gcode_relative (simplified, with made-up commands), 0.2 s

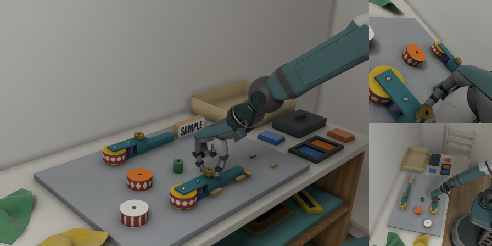R 446 193 897, 0 0 -100, 91 42 0, 11, tips 15 29 124, 16 65 125, 6 45 63. Camera -310 691 1400, 80 -45 -40, -47 -88 4

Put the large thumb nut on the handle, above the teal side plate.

G91 G1 X0.0 Y0.0 Z3.5 A0.0 B0.0 C0.0 S0.0
